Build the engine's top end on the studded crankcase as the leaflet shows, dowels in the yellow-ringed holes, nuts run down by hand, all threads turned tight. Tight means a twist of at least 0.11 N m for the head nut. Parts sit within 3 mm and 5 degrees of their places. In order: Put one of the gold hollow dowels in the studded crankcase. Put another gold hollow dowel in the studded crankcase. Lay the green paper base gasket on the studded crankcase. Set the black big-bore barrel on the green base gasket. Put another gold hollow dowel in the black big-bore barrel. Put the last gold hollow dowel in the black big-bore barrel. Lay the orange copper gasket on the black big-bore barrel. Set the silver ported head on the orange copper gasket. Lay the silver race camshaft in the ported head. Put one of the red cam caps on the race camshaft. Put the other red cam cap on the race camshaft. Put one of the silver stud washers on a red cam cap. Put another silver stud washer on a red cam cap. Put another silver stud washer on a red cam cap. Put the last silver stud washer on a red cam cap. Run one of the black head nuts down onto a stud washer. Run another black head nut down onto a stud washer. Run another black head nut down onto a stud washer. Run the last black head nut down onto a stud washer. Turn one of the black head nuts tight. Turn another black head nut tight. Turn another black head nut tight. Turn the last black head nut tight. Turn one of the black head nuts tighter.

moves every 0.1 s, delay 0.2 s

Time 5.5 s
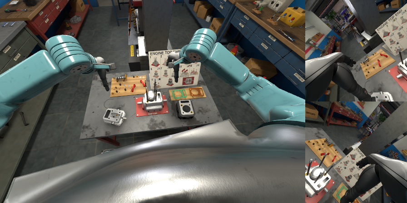C561 R527599346500600500474500597096t515488623i521606624m504606625e597581301 L449594329500600500526500403096t515512623i521394624m504394625e393563269 E485561

hold
B502495496
B506483485
B510468472
B512458464
B513456464
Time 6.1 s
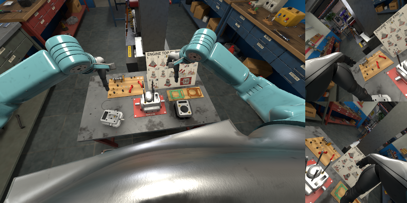C561 R528599346501600500474500597096t515488623i521606624m504606625e596581302 L449594330501600500526500403096t515512623i521394624m504394625e393563268 E485561

B511463470
B507478481
hold
hold
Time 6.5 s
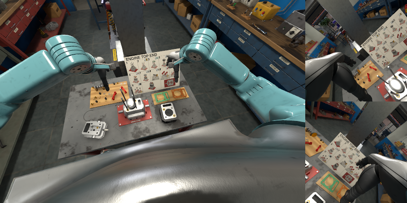C561 R527599346500600500474500597096t515488623i521606624m504606625e594581300 L449594329500600500526500403096t515512623i521394624m504394625e391563267 E485561

hold
hold
hold
hold
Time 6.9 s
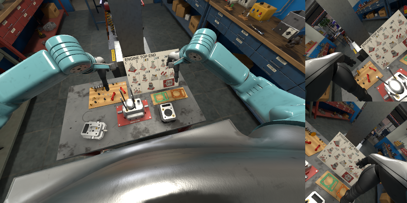C561 R527599346500600500474500597096t515488623i521606624m504606625e597581301 L449594330500600500526500403096t515512623i521394624m504394625e394563270 E485561

hold
hold
hold
hold
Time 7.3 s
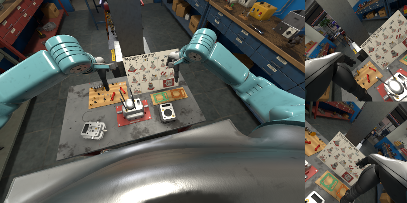C561 R527599346500600500474500597096t515488623i521606624m504606625e597581301 L449594329500600500526500403096t515512623i521394624m504394625e394563270 E485561

E513495
E535487
E555479
E556479
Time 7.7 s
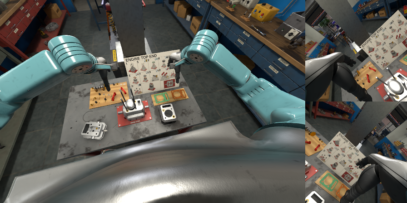C560 R530599345500600500477500597096t515488623i521606624m504606625e599581298 L452594331500600500523500403096t515512623i521394624m504394625e395563272 E487560

E539485
hold
hold
hold
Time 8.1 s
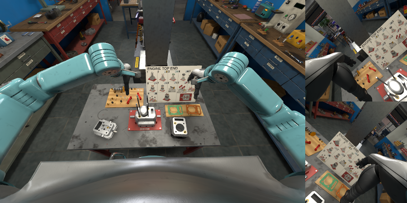C556 R554601336500600500499500600096t515488623i521606624m504606625e611583274 L474595338500600500501500400096t515512623i521394624m504394625e406565294 E500555

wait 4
Li499500500m500508500
Li497500500m500530494
Li495500500m501553474
Li495500500m502553453
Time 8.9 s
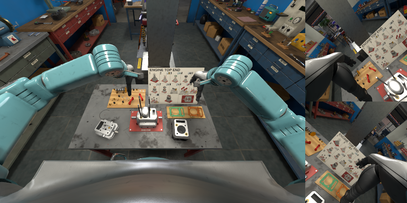C555 R555601335500600500500500600096t515488623i521606624m504606625e611583274 L475596339500600500500500400096t515512623i521394624m504395625e406565295 E500555

Lm502533456
Lm501511473
hold
Lm500500497
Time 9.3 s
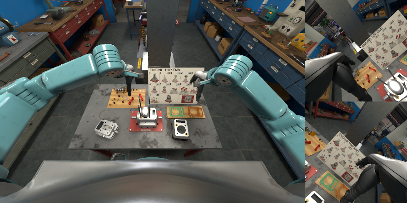C555 R555601335500600500500500600096t515488623i521606624m504606625e611583274 L475596339500600500500500400072t515512623i516395624m506455584e406565295 E500555

hold
hold
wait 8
R500488499500493500500 L489500508500502498500t500496501i500509502
R501476499500487500500 L476501518499504496500t500491502i500515502
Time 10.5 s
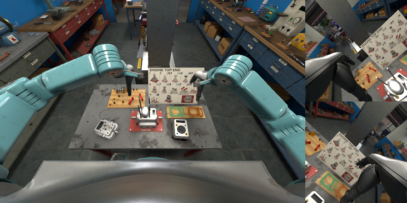C555 R555601335500600500500500600096t515488623i521606624m504606625e611583274 L475596339500600500500500400072t515512623i515395624m506456574e406565295 E500555

R501470499500484500500 L465502525499505494500t500489501i500516501
R500469498500482500500 L460502530499507492500t500487500i500512500
R501469498500482500500 L457502533499507491500t500489500i500511500
R501469499500482500500 L456502533499507491500t500489500i500512500
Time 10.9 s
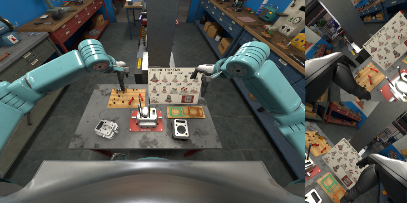C555 R555591335500600500480500598096t515488623i521606624m504606625e613578275 L464596347507600498494499400054t515503625i515410626m506456574e398564290 E500555

R501469499500482500500 L456502534499507492500t500487500i500512500
R501469499500483500500 L455502534499507492500t500489500i500512500
R501469499499483500500 L456502533499507492500t500490500i500512500
R501469498499482500500 L457502533499508492500t500491500i500505500
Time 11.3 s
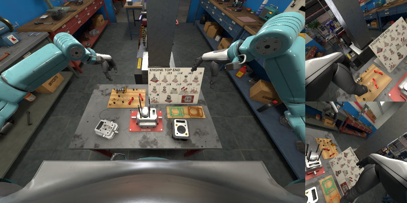C555 R556577334500600501455500589096t515488623i521606624m504606625e615571278 L446597361519598495483498402033t515489625i515424626m506456574e390563283 E500555

R501470498500483500500 L459502532499507493500t500491500i500505500
R501472499500484500500 L461502530499506493500
R501475499500486501500 L468502524500505495500t500492498i501513497m500500499
R501478499500488500500e498484508 L476502518500504497500t500498500i500502500m500501500
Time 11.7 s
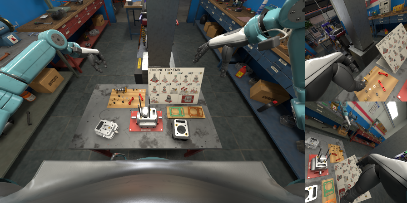C555 R556563333500600500431500572096t515488623i521606624m504606625e614563284 L426598376531594489471499404017t515477625i516433626m506456574e395561289 E500555

R501479499500488500500e500482506 L481502514500503498500t500496499i500504499
R501477499500487500500e500479506 L488501509500502498500t501486496i502511496m500500498
R501475499500486500500e500475506 L495501503t499499500i499497500m500499500
R500481499500490500500e500482504 Lm500500501
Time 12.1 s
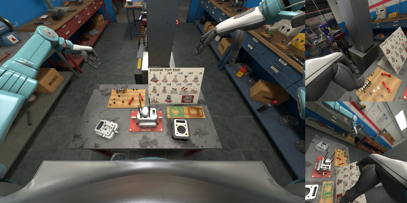C555 R556553333500600500418500558096t515488623i521606624m504606625e613556287 L418598383536592487466500406007t516471623i516440624m506457574e406554298 E500555

Re500492502
R500499500500499500500 Lt500503501m500500501
hold
hold
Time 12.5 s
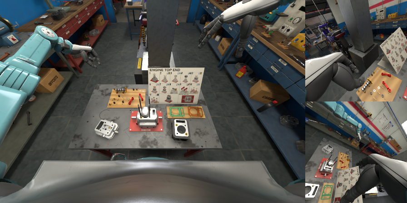C555 R556548332500600500413500550096t515488623i521606624m504606625e614550288 L418598383536593487466500406011t515472624i515436625m506457575e407554298 E500555

R500502500 L499502500
R500506500e499506501 L499506500e500507500
R500511501e499512502 L500511500e498515500
R500516501499500500500e499517503 L500516501e497522500
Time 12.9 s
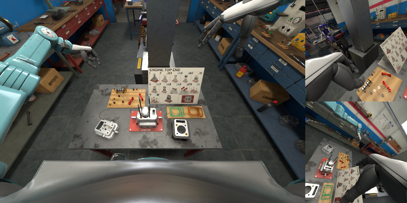C555 R557548332500600501413500550096t515488623i521606624m504606625e614551288 L418598383535593487466500406012t515472624i515435625m506456575e407554298 E500555

R500519500e500521503 L500520501e497527500
R499523500e500524503 L500524500e497530500
R499527500e502526501 L500527500e498530500
R500525500e502524501 L500525500e497528500
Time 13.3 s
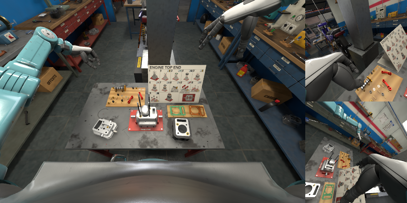C555 R557548331500600500413500550096t515488623i521606624m504606625e614550287 L418599381535593487466500406012t515472624i515435625m506456575e406555296 E500555

R501521501e501522502 L501521500e496527500
R500518501e501520503 L500519500e496525500
R500518500e501519503 L500519500499500500500e496524500
R500521500e502522503 L500521500e496527500
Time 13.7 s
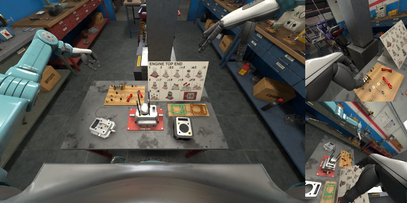C555 R557550329500600500413500550096t515488623i521606624m504606625e614552286 L418601379535593487466500406012t515472624i515435625m506456575e404559294 E500555

R500523500e501524503 L500523500e496530500
R500521501e501523504 L500522500e496529500
R500521500e501522504 L500521500e496528500
R500522500e502523503 L500521500e496528500
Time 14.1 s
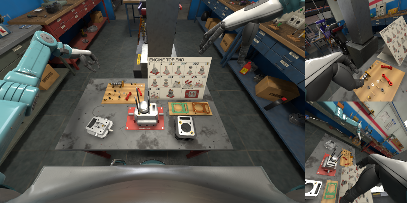C555 R556550327500600500413500550096t515488623i521606624m504606625e615552285 L418601377535593486466499406012t515472624i515435625m506456575e403562291 E500555

R500521500e501522504 L500521500e496528500
R500520500e501522504 L500521501e496527500
R500521500e502522504 L500521500e496528501
R500521500e502522504 L500521500e496528500
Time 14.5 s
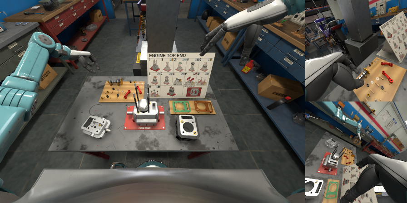C555 R556550323500600500413500550096t515488623i521606624m504606625e615554283 L418601373535593487466499406012t515472624i515435625m506456575e400566288 E500555

R500522500e502522504 L500522500e496528500
R500521500e502522505 L500521500e496528501
R500521500e502523505 L500521500e496529501
R500522500e502523505 L500522500e497530501
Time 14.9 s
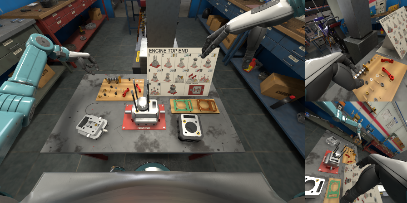C555 R556549320500600500413500550096t515488623i521606624m504606625e616554281 L418600369535593486466499406012t515472624i515435625m506456575e399569285 E500555

R500522500e502523504 L500522500e497529501
R500520499e502521505 L500519500500500500500e496527501
R500516499e502519506 L500515500e496526501
R500512499e501515507 L500511499e496523501
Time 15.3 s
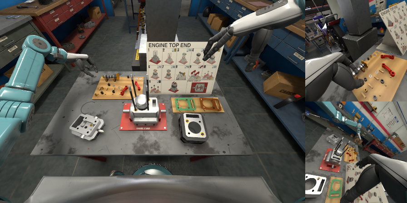C555 R556549315500600500413500550096t515488623i521606624m504606625e617554279 L418600365535593487466499406012t515472624i515435625m506456575e397572281 E500555

R500507499e501509504 L500507499e498515501
R500502499 L500502500501500500500e500506500
hold
hold
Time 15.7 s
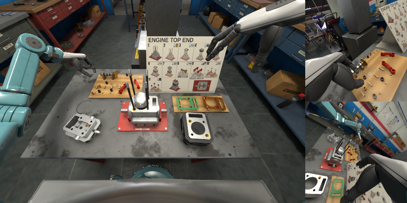C555 R557546312500600500413500550096t515488623i521606624m504606625e618552278 L418597362535593487466500406012t515472624i515435625m506456575e396573278 E500555

R500502501500500500500 L500502500
hold
hold
hold
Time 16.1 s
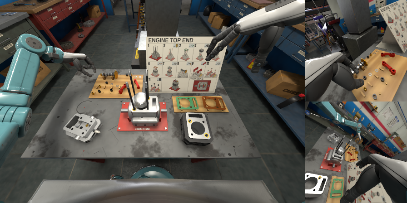C555 R557547312500600500413500550096t515488623i521606624m504606625e618552279 L418597363535593488466500406012t515472624i515435625m506456575e396573279 E500555

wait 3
L500510500
L499521500
L499530499499500500500
L499533499
L500531499
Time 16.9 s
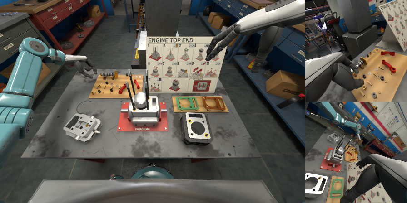C555 R557547312500600500413500550096t515488623i521606624m504606625e618552279 L418601363535593487466500406012t515472624i515435625m506456575e396575278 E500555

L500525500
L500514500
hold
L500501500
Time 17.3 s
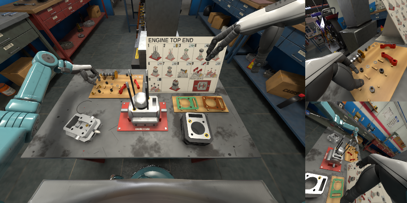C555 R557547312500600500413500550096t515488623i521606624m504606625e618552279 L417614362535593487466500406012t515472624i515435625m506456575e398579277 E500555

hold
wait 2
L500501500
L499503500
L499505500
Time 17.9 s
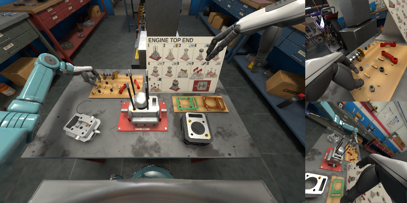C555 R557547312500600500413500550096t515488623i521606624m504606625e618552279 L417615362535593487466500406012t515472624i515435625m506456575e399579277 E500555

L500506501
L500506501501500500500
L500506500
L500506500
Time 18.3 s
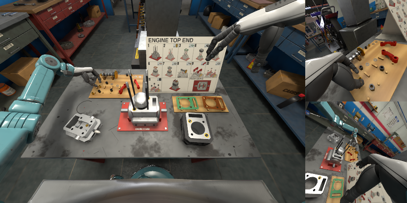C555 R557547312500600500413500550096t515488623i521606624m504606625e618552279 L417617362535593487466500406012t515472624i515435625m506456575e399580277 E500555

L500505500
L500505500
L500506500
L500506500
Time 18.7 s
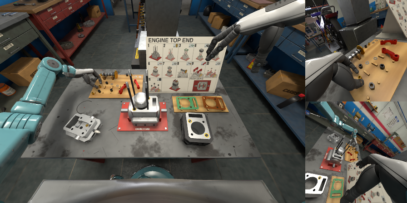C555 R557547312500600500413500550096t515488623i521606624m504606625e618552279 L417620362535593488466500406012t515472624i515435625m506456575e400581276 E500555

L500504500
L500503500
L500503500
hold
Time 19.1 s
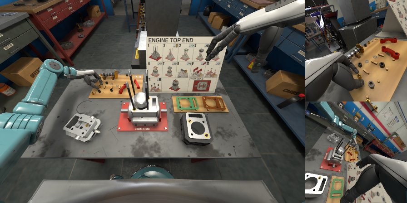C555 R557547312500600500413500550096t515488623i521606624m504606625e618552279 L417622362535593488466500406012t515472624i515435625m506456575e400581276 E500555

L500502500
L500502500
L500500500
hold
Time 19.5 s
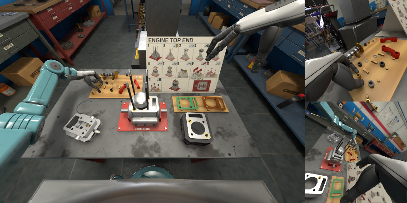C555 R557547312500600500413500550096t515488623i521606624m504606625e618552279 L417623363535593488466500406011t515472624i515435625m506456575e400581276 E500555

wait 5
L500499500
L500497500
L500497500499501500500
hold
L500500500500500500500
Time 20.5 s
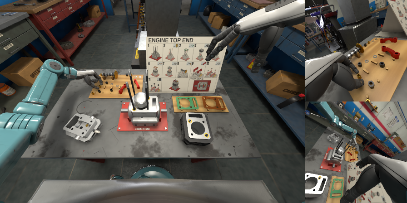C555 R557547312500600500413500550096t515488623i521606624m504606625e618552279 L417622362535593487466500406012t515472624i515435625m506456575e400581277 E500555

hold
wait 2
Lt500497500i500501500
Lt500495500i500503500
hold
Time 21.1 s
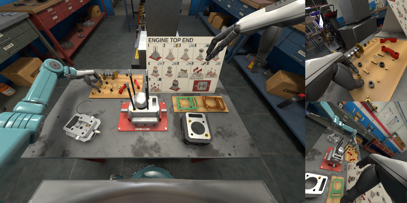C555 R557547312500600500413500550096t515488623i521606624m504606625e618552279 L417622362535593487466500406011t515472624i515435625m506456575e400581277 E500555

Lt500496500i500503500
Lt500496500i500504500
hold
Lt500496500i501504500
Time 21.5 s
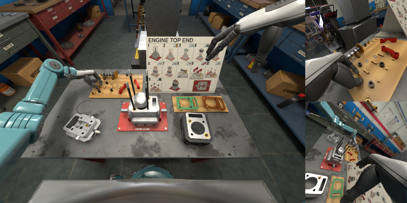C555 R557547312500600500413500550096t515488623i521606624m504606625e618552279 L417622362535593487466500406005t515467624i515438625m506456575e400581277 E500555

Lt500496500i501504500
Lt500498499i500502499m500500499
Lt500494498i500506498m500500497
Lt501491496i501509496
Lm500500497
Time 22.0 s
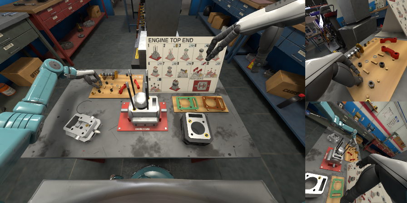C555 R557547312500600500413500550096t515488623i521606624m504606625e618552279 L417622362535593487466500406001t515465624i516441625m506456574e400581277 E500555

Lt501491497i502509497m500500497
Lm500500497
Li501508498m500500497
Lm500500497
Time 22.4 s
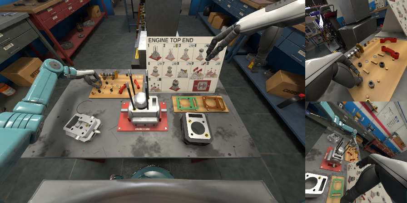C555 R557547312500600500413500550096t515488623i521606624m504606625e618552279 L417622362535593487466500406000t516464624i516442624m506456571e400581277 E500555

hold
L500499500m500500497
L500493500
L502487499500501500500t500493498i501508497m500500497
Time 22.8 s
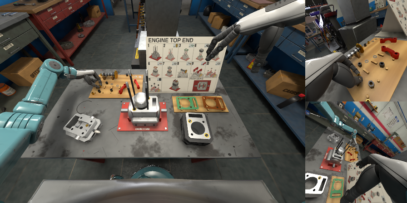C555 R557547312500600500413500550096t515488623i521606624m504606625e618552279 L417622362535593487466500406000t516464624i516442625m507456567e400581277 E500555

L511481495500506500500m500500497
L520477490500511500500i501507498
L527473486500515500500t501493498m500499498
L531471484500517500500i501506498
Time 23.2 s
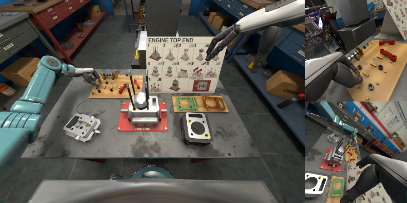C555 R557547312500600500413500550096t515488623i521606624m504606625e618552279 L420615361534593485460500408000t515464624i516442625m507456564e399580277 E500555

L533469484499518499500
L533469484499518499500
L533469483500518500500
L533469483500518500500
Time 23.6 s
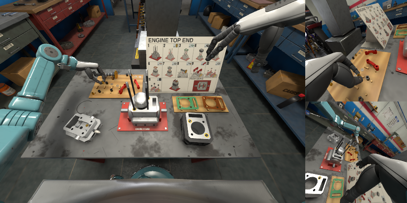C555 R557547312500600500413500550096t515488623i521606624m504606625e618552279 L431604355530593478441500419001t516464624i516442625m507455563e400578279 E500555

L533469484499518499500
L533469484499518499500
L532469483500518500500
L532470483500518500500e512483516
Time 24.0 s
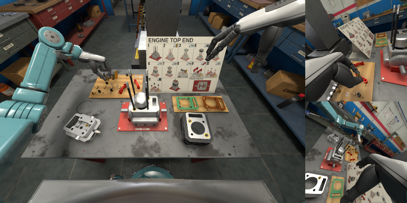C555 R557547312500600500413500550096t515488623i521606624m504606625e618552279 L446591347523593471422500438001t516464624i516442625m507455563e404575284 E500555

L533469483499518500500e508476515
L533469483499517500500e509473515
L533469484500517499500e510472515
L533469483500518499500e512470515
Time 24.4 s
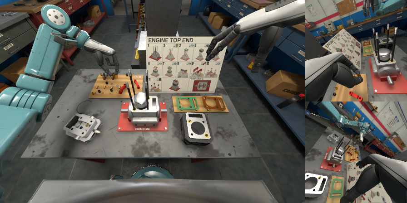C555 R557547312500600500413500550096t515488623i521606624m504606625e618552279 L459577340514593466408499461001t516464624i516442625m507455563e409567291 E500555

L533469483499518499500e516469514
L533469483499517500500e521470513
L532471483500517500500e523470512
L532475483500518500500e527474510
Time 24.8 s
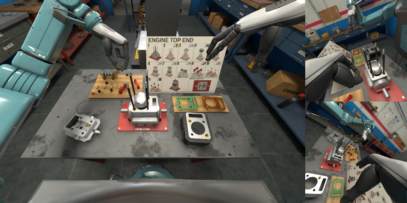C555 R557547312500600500413500550096t515488623i521606624m504606625e618552279 L474564332505593463401500487001t516464624i516442625m507455563e415554297 E500555

L533484483500518499500e527479508
L533493483499517499500e527485506
L528498485499515500500e524488504
L522500488500512500500e519490502
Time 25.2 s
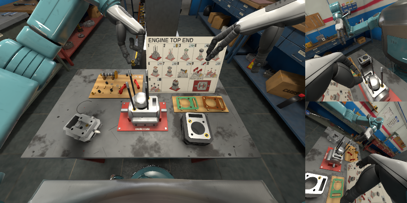C555 R557547312500600500413500550096t515488623i521606624m504606625e618552279 L487554325495593463401500514001t516464624i516442625m507455563e426543302 E500555

L513500493e510494501
hold
L500501500500500500500
Le498497500
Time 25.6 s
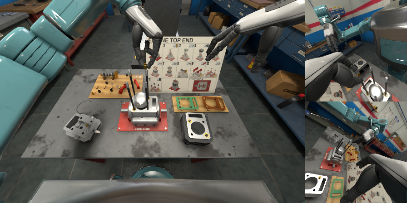C555 R557547312500600500413500550096t515488623i521606624m504606625e618553279 L497553320488593464405500531001t516464624i516442625m507455563e434538303 E500555

L500500500
hold
hold
hold
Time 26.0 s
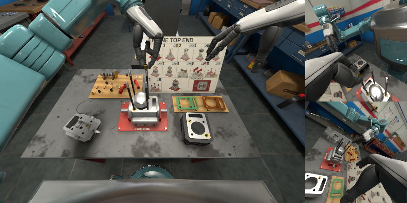C555 R557547312500600500413500550096t515488623i521606624m504606625e618552279 L497553320488593464405500531001t516464624i516442625m507455563e434537303 E500555

L500502501499500497500
L500504502498500495500e494503499
L499505502499500496500e493500499
L499506501e495500499
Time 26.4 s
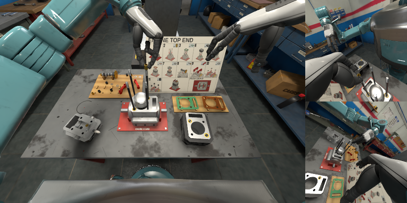C555 R557547312500600500413500550096t515488623i521606624m504606625e618552279 L497554320492592463405504531001t516464624i516442625m507455563e432538303 E500555

L500509499e497503500
L501512500
L500516501
L500519500
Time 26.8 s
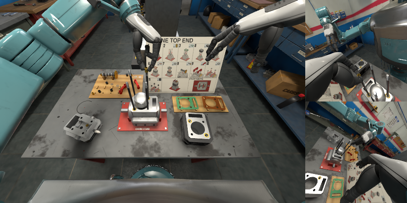C555 R557547313500600500413500550096t515488623i521606624m504606625e618553279 L497557320493593463405505531001t516464624i516442625m507455563e431539303 E500555

L500523500
L500528500
L500532500
L500535500e496517498
